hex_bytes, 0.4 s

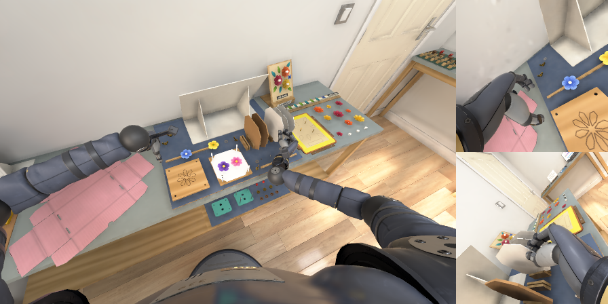R 244 557 526, -24 0 97, 97 -1 24, 0, tips 15 41 124, 24 54 125, 6 54 125, -10 40 65, -21 39 59. L -279 537 401, 0 100 0, 39 0 -92, 66, tips 15 -6 125, 24 -87 125, 7 -88 125, -10 -40 66, -21 -39 60. Base. Head -8 53. Camera 679, 0 80 60, 100 0 0

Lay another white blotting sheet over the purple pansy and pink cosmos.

CF37A875D82C7F777AFFF8068257F27F67DA7F38007E97F58017FF7DB80E80D7DE8008008008008008004EA800800800800800800800800800800800800800800800800800800800800
